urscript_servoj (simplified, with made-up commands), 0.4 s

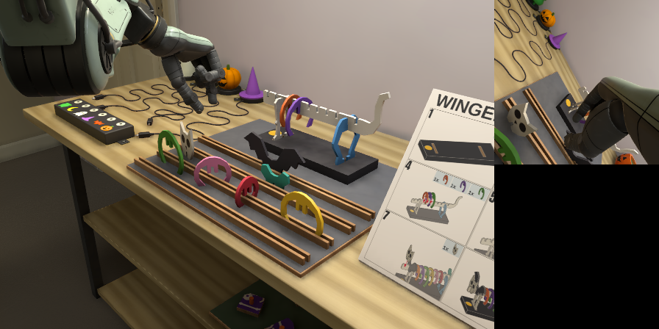R joints -71 16 81 -44 -76 36, 405 482 153, 29 -28 -92, 85 51 11, 13, tips 19 33 149, 20 78 151, 8 53 89, -14 48 80. Torso joints 777. Base. Camera 108 -402 464, 36 82 -44, 91 -41 -1
servoj([-1.2333, 0.2872, 1.4075, -0.7623, -1.3245, 0.6274])
rq_move(226)
set_thumb([0.019, 0.033, 0.149])
set_index([0.020, 0.078, 0.151])
set_middle([0.008, 0.053, 0.089])
set_ring([-0.014, 0.048, 0.080])
set_torso([0.777])
set_base([0.000, 0.000, 0.0000])

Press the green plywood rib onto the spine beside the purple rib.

servoj([-1.3604, 0.3700, 1.2500, -0.8705, -1.5436, 0.9942])
rq_move(227)
set_index([0.020, 0.079, 0.151])
set_ring([-0.014, 0.048, 0.079])
set_base([0.000, 0.000, 0.0003])
